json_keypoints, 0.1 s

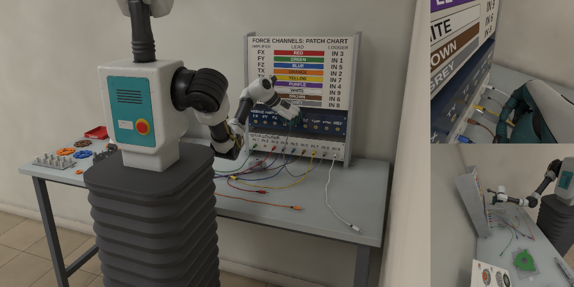R 584 -284 204, 41 -1 -91, -4 -100 0, 0, tips 17 36 106, 19 52 108, 7 44 65, -10 43 58, -22 41 53. Base. Camera -930 -653 736, 84 40 -36, 42 -91 -5
{"arm": {"points": [535.3, -282.2, 313.2, 584.6, -274.0, 203.6, 583.8, -293.9, 203.6], "thumb": [17.2, 35.9, 106.2], "index": [19.1, 52.1, 107.7], "middle": [6.9, 44.3, 65.2], "ring": [-9.8, 42.7, 57.8], "little": [-21.9, 41.1, 52.8]}, "base": [0.0, 0.0, 0.000]}

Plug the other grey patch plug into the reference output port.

{"arm": {"points": [535.4, -282.1, 313.5, 584.7, -273.9, 203.9, 583.8, -293.9, 203.9], "thumb": [18.4, 39.3, 104.7], "index": [19.8, 48.3, 105.7], "middle": [6.9, 44.3, 65.4], "ring": [-9.9, 42.2, 57.6], "little": [-21.6, 41.1, 52.9]}, "base": [1.2, -48.5, 0.001]}
